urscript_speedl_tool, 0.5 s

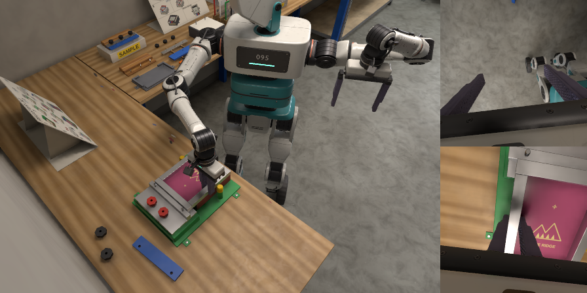R -65 944 628, 0 100 0, -73 0 68, 22. L 457 737 837, 0 100 0, -97 0 23, 128. Base. Camera 1026, -2 75 66, 100 2 0

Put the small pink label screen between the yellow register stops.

speedl(in_tool([0.001, 0.001, 0.020, 0.00, 0.00, 0.00]), a=5) # right
rq_move(255) # right
speedl(in_tool([0.000, 0.000, 0.000, 0.00, 0.00, 0.00]), a=5) # left
rq_move(0) # left
set_base([0.000, 0.000, 0.000])
